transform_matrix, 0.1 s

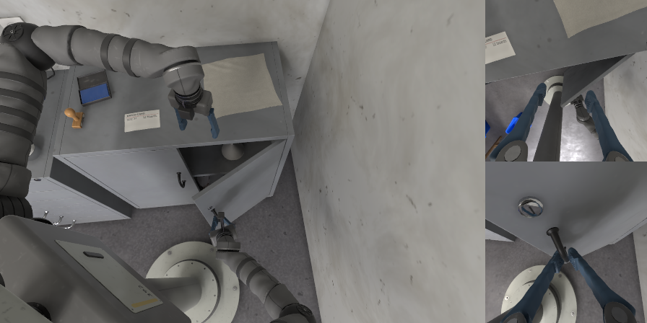R 357 27 529, 35 51 -79, 83 -56 0, 10. L 488 149 1011, 0 0 -100, 34 -94 0, 85. Camera 240 -189 1707, 31 23 -92, 58 -81 0
right matrix: 0.445 0.826 0.346 0.357 0.650 -0.564 0.510 0.027 0.616 -0.002 -0.787 0.529; gripper: 0.010
left matrix: 0.940 0.342 -0.004 0.488 0.342 -0.940 -0.001 0.149 -0.005 0.000 -1.000 1.011; gripper: 0.085

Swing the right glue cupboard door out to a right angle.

right matrix: 0.444 0.834 0.327 0.349 0.668 -0.551 0.499 -0.050 0.597 -0.003 -0.802 0.529; gripper: 0.000
left matrix: 0.875 0.485 -0.001 0.522 0.485 -0.875 0.001 0.161 -0.001 -0.001 -1.000 0.992; gripper: 0.081
